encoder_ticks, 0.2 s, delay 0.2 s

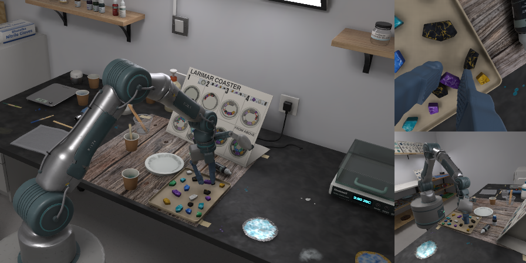R joints 33 38 93 -9 41 130, 539 -364 39, 6 -16 -98, 39 -90 17, 25. Torso joints 45. Base. Camera -878 -606 1034, 85 18 -49, 24 -97 5
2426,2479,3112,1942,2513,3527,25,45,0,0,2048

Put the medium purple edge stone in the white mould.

2409,2468,3119,2061,2517,2994,23,45,0,0,2048
